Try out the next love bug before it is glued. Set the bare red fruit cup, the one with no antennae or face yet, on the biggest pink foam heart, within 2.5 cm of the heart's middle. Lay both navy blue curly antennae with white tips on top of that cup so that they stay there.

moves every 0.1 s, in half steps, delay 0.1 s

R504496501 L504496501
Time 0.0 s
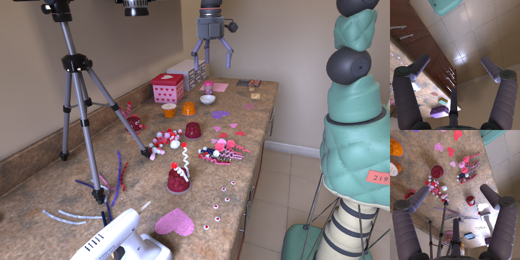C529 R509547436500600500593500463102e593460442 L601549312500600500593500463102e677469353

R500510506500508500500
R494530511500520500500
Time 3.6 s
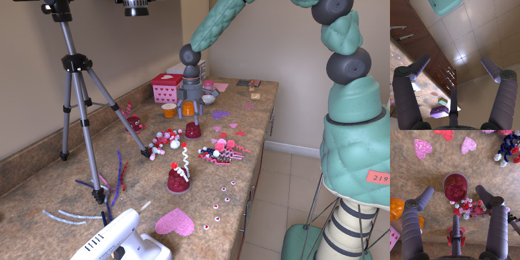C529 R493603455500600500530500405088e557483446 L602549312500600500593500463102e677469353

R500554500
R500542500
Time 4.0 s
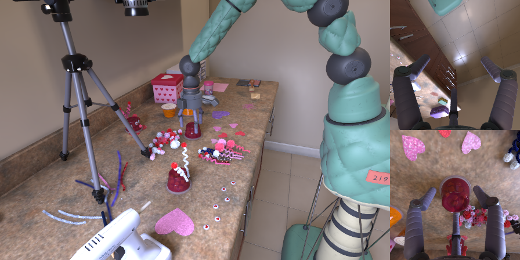C529 R492613454500600500530500404080e552488447 L601549312500600500593500463102e677469353

hold
R502498501500500500479
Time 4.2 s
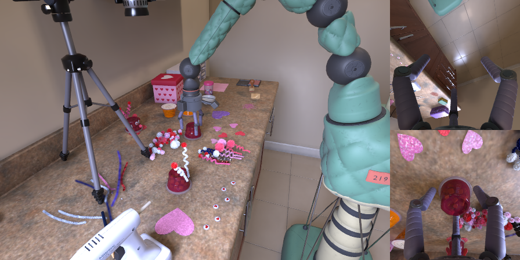C529 R492614454500600500530500404080e552489447 L602549312500600500593500463102e677469353

hold
hold
hold
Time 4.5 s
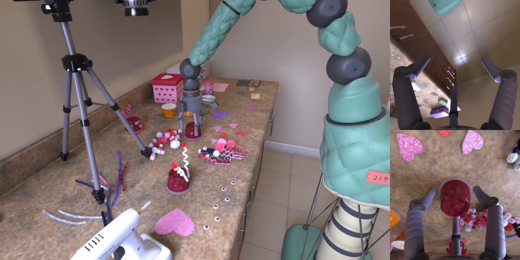C529 R492614454500600500529500404080e551489447 L602549312500600500593500463102e677469353

hold
hold
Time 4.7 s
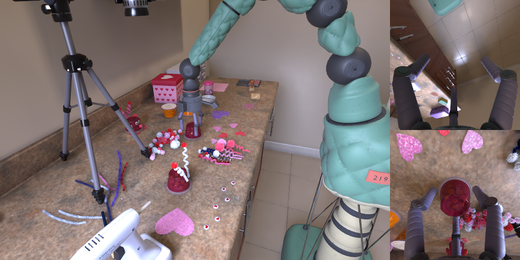C529 R492614454500600500529500404066e551489447 L602549312500600500593500463102e677469353

hold
hold
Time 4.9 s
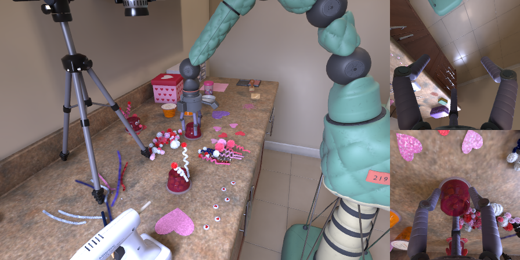C529 R492614454500600500529500404062e551489447 L602549312500600500593500463102e677469353

R504496501499500502496
hold
hold
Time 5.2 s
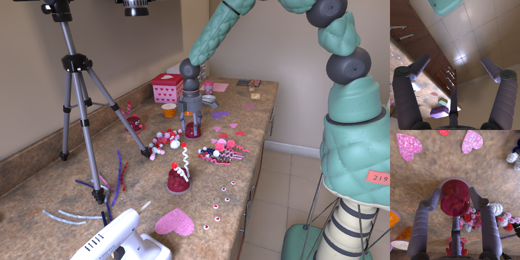C529 R492614454500600500530500404062e551489447 L602549312500600500593500463102e677469353

hold
R503470497
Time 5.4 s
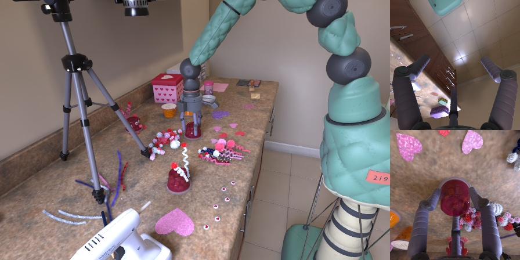C529 R492614454500600500530500404062e552489447 L602549312500600500593500463102e677469353

R506444489
R510416469
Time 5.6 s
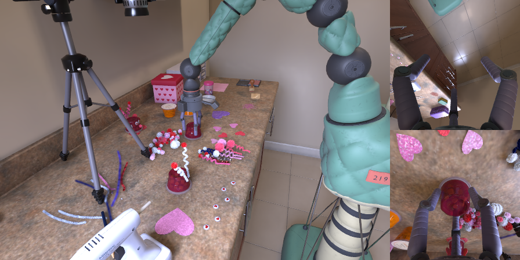C529 R492613454500600500530500404062e553487446 L601549312500600500593500463102e677469353

R518410449
R530428417
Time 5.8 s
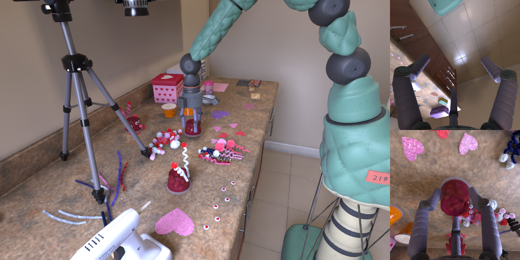C529 R493606452499600500529500404062e557482445 L601549312500600500593500463102e677469353

R537452390501498498500
R543476371
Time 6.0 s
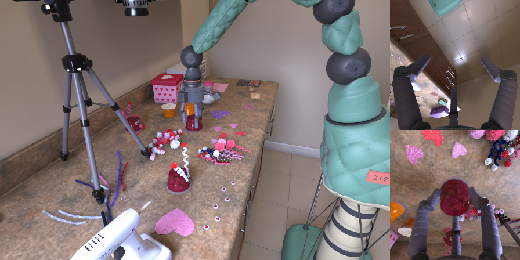C529 R494601447499600500530500404062e559480444 L602549312500600500593500463102e677469353

R545488363
R546494359
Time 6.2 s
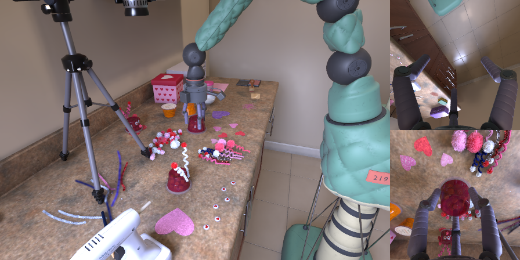C529 R497599438500600501530501405062e561478441 L602549311500600500593500463102e677469353

R546494359
R547494357
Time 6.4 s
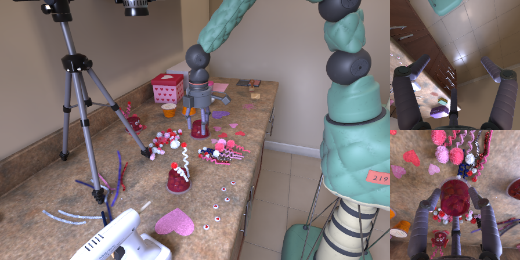C529 R501599424500600501530501405062e563477437 L601549311500600500593500463102e677469353

R547496357
R543496356
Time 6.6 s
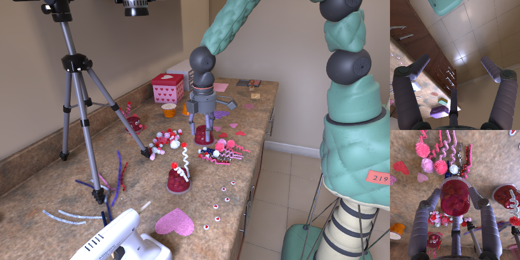C529 R505599413500600501530501405062e564477434 L602549312500600500593500463102e677469353

R539498357
R527498355
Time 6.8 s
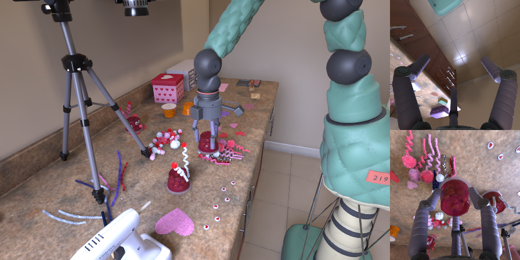C529 R507599404500600501530501405062e564477432 L602549312500600500593500463102e677469353

R513498353
R494500353
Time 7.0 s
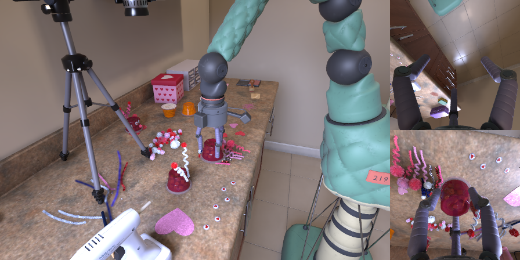C529 R509599393500600501530501405062e562478428 L602549312500600500593500463102e677469353

R478502355
R463504358
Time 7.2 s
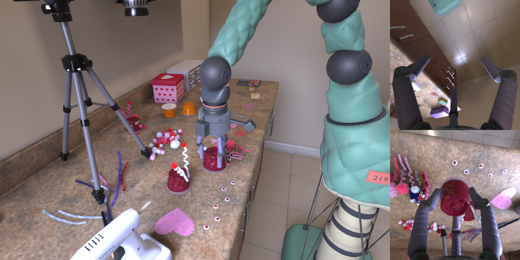C529 R509599381500600501530501405062e560480423 L602549312500600500593500463102e677469353

R453506362
R441512375
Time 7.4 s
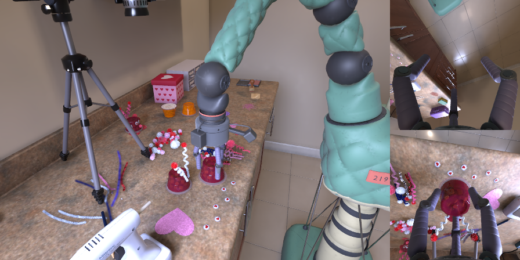C529 R507600370501600501530501405062e556484416 L602549311500600500593500463102e677469353

R428518389
R418528415
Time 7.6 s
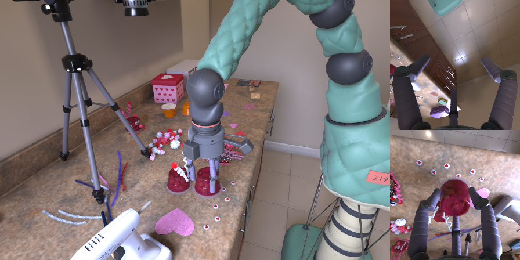C529 R501601357501600501530501405062e551491406 L602549311500600500593500463102e677469353

R412534439
R420532462
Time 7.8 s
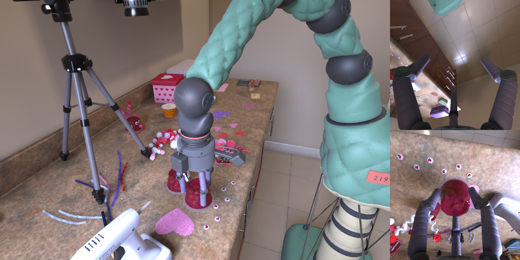C529 R494604350501600501530500405062e547498401 L602549311500600500593500463102e677469353

R436526478
R459514489
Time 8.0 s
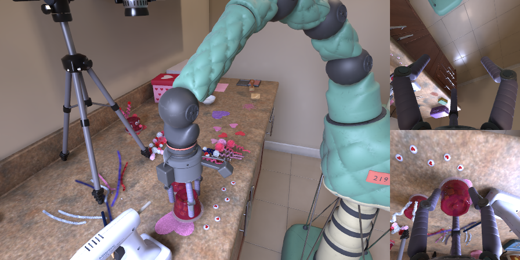C529 R488607347501600501530500405062e543504398 L601549311500600500593500463102e677469353

hold
hold
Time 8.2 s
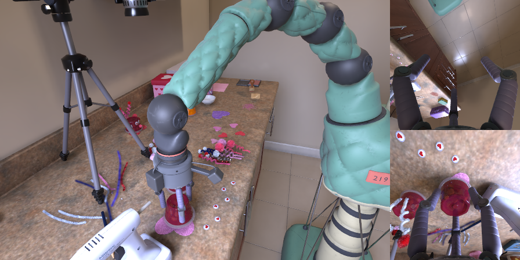C529 R484608346501600500530500405062e542506397 L601549312500600500593500463102e677469353

hold
R501496503
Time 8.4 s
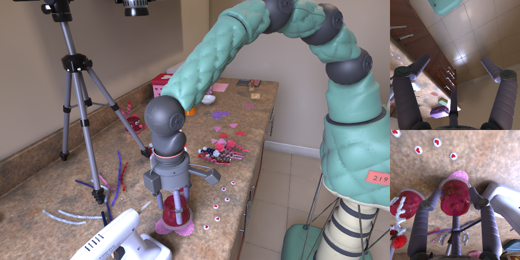C529 R484608346500600500530500405062e542506397 L602549312500600500593500463102e677469353

hold
hold
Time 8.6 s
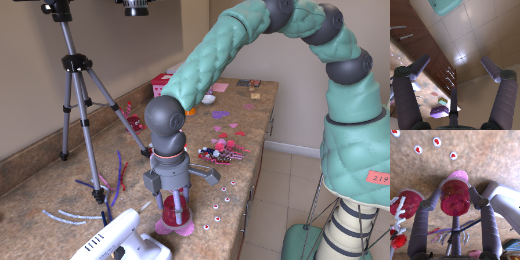C529 R484609346500600500530500405062e542506397 L602549311500600500593500463102e677469353

hold
R504508501
R502522501
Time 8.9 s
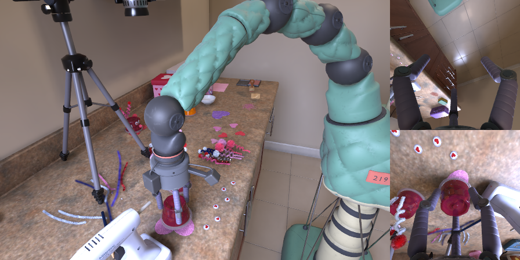C529 R483609346500600500530500405062e542506397 L602549312500600500593500463102e677469353

R502528501
R502524501500500500514
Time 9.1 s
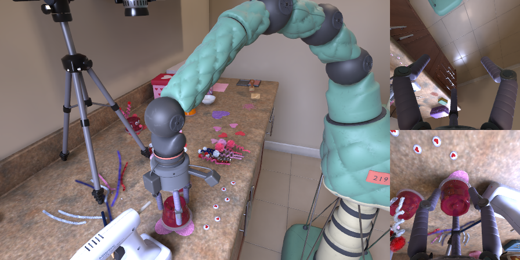C529 R483611346500600500530500405062e541508397 L602549312500600500593500463102e677469353

R503512503
hold
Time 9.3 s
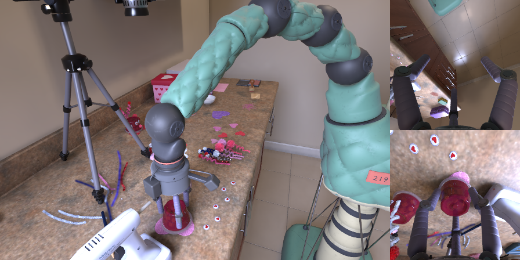C529 R483613346500600500530500405062e541509397 L601549311500600500593500463102e677469353

hold
hold
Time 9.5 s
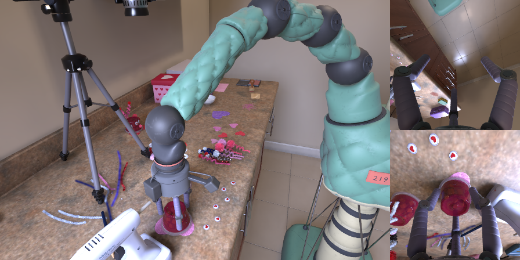C529 R483613346500600500530500405069e541509397 L601549311500600500593500463102e677469353

hold
hold
R502496501
